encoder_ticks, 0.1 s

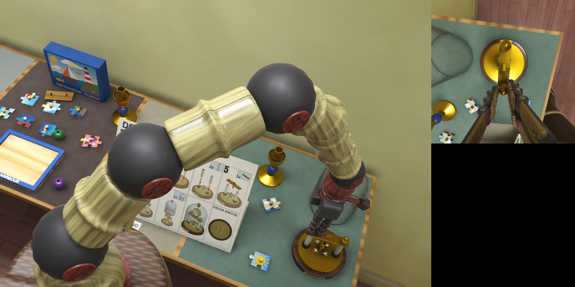R joints 58 39 25 84 0 32 -144, 362 -524 148, 0 0 -100, -100 5 0, 19. Torso joints 388. Base. Camera -265 -241 1245, 61 3 -79, 15 -98 9
2704,2490,2327,3007,2043,2413,406,19,388,0,0,2048

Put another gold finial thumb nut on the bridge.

2704,2496,2329,3004,2044,2408,405,9,388,0,0,2048
